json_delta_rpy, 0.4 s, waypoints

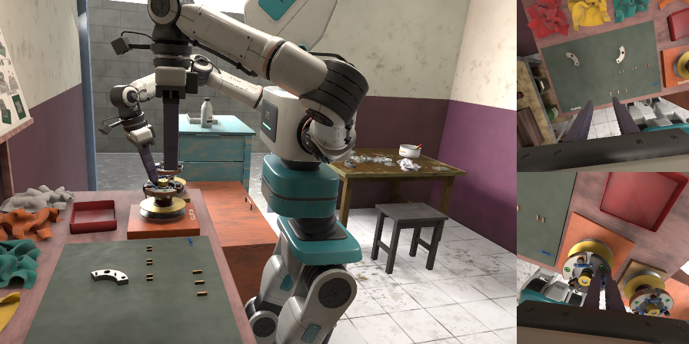R 471 -96 991, -29 -11 -95, 37 -93 0, 10. L 407 371 1177, 0 0 -100, 0 -100 0, 44. Base. Camera 390 1071 1368, -20 -94 -29, -98 19 7

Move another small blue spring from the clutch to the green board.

{"right": {"position": {"x": 0.8, "y": 0.7, "z": 4.2}, "rotation": {"roll": -2.8, "pitch": 6.6, "yaw": -0.2}, "grip": 0.00}, "left": {"position": {"x": -0.5, "y": 0.1, "z": 0.0}}}
